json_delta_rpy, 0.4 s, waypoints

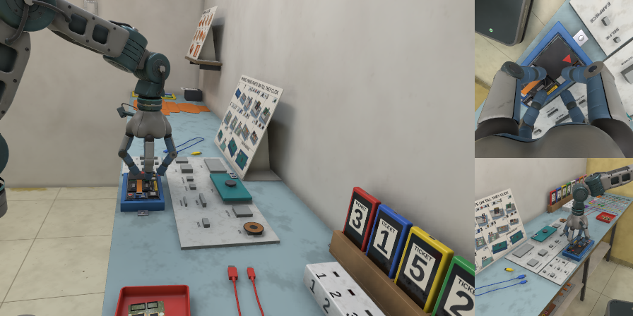R 505 -62 63, 0 0 -100, 93 -36 0, 43, tips 0 -31 157, 31 0 157, 0 31 158, -31 0 157. Camera 177 -834 389, 60 74 -31, 80 -60 11

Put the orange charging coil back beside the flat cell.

{"arm": {"position": {"x": 41.9, "y": -108.0, "z": 0.9}, "rotation": {"roll": -0.1, "pitch": 0.0, "yaw": 0.0}, "grip": 0.24, "thumb": {"thumb_x": 0.0, "thumb_y": 1.7, "thumb_z": -0.5}, "index": {"index_x": -2.6, "index_y": 0.0, "index_z": -0.5}, "middle": {"middle_x": 0.0, "middle_y": -4.2, "middle_z": -0.8}, "ring": {"ring_x": 2.5, "ring_y": 0.0, "ring_z": -0.5}}}
